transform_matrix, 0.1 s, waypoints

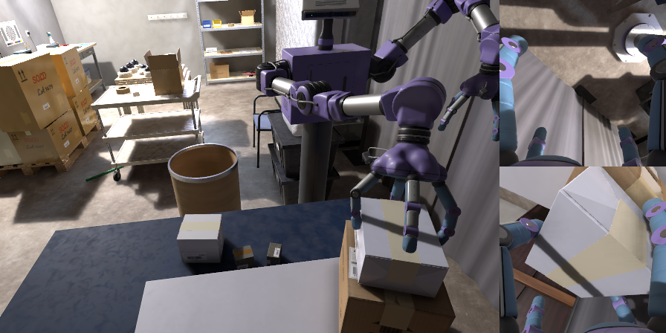R 899 -157 1211, 44 -23 -87, 47 88 0, 135, tips 0 -81 179, 116 0 177, 0 73 179, -115 0 177. L 444 406 1199, 0 0 -100, 0 -100 0, 195, tips 0 110 179, 110 0 179, 0 -110 179, -110 0 179. Camera 1301 -512 1657, -85 10 -52, 15 99 -5
right matrix: -0.763 0.473 0.441 0.899 0.411 0.881 -0.235 -0.157 -0.499 0.002 -0.866 1.211; gripper: 0.135; thumb: 0.000 -0.081 0.179; index: 0.116 0.000 0.177; middle: 0.000 0.073 0.179; ring: -0.115 0.000 0.177
left matrix: 1.000 0.000 0.000 0.444 0.000 -1.000 0.000 0.406 0.000 0.000 -1.000 1.199; gripper: 0.195; thumb: 0.000 0.110 0.179; index: 0.110 0.000 0.179; middle: 0.000 -0.110 0.179; ring: -0.110 0.000 0.179

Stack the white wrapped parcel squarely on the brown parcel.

right matrix: -0.759 0.480 0.441 0.899 0.416 0.877 -0.240 -0.157 -0.502 0.001 -0.865 1.210; gripper: 0.120; thumb: 0.000 -0.057 0.177; index: 0.116 0.000 0.176; middle: -0.002 0.038 0.172; ring: -0.116 0.000 0.176
